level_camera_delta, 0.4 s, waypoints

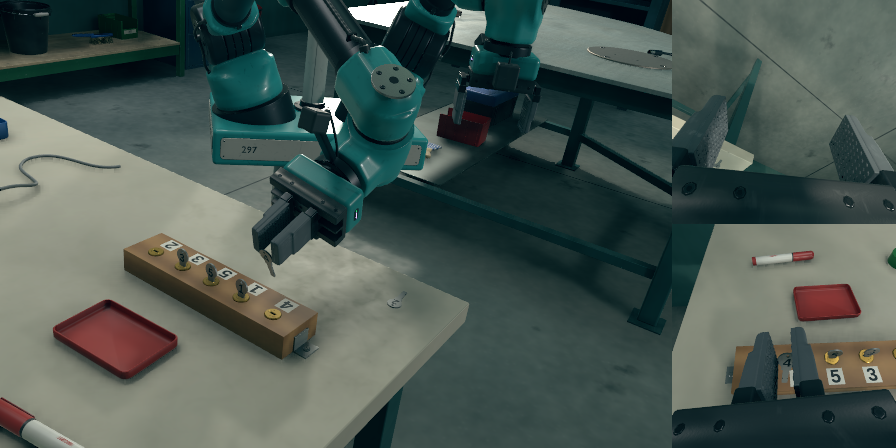R -30 338 608, -57 38 -72, -82 -19 55, 16. L 277 282 970, 0 100 0, 100 0 -7, 94. Camera 1289, 5 45 89, 99 -12 0

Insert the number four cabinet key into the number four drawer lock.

R516509474474494525493
